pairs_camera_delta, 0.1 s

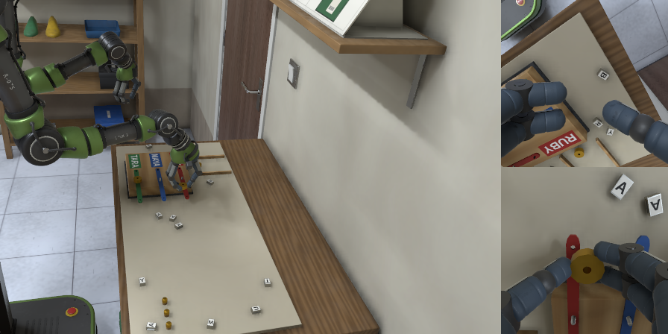R -214 55 1541, -10 86 51, -92 11 -37, 18, tips 0 -18 145, 12 16 146, -12 19 146. L -454 -247 1790, -7 86 50, 38 -44 81, 26, tips 0 22 129, 12 -21 131, -12 -21 131. Base. Camera 957, 10 -86 -51

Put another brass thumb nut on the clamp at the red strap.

R: position x=-1 y=-1 z=+1 rotation rx=-0.1 ry=+0.0 rz=+0.0 grip=-15 thumb thumb_x=+0 thumb_y=+7 thumb_z=-2 index index_x=+0 index_y=-5 index_z=-2 middle middle_x=+0 middle_y=-7 middle_z=-3 | L: position x=-1 y=+0 z=+2 grip=+1 thumb thumb_x=+0 thumb_y=+1 thumb_z=+0 index index_x=+0 index_y=+0 index_z=+0 middle middle_x=+0 middle_y=+0 middle_z=+0 | base forward=+6 left=+50 turn_left=+0.0
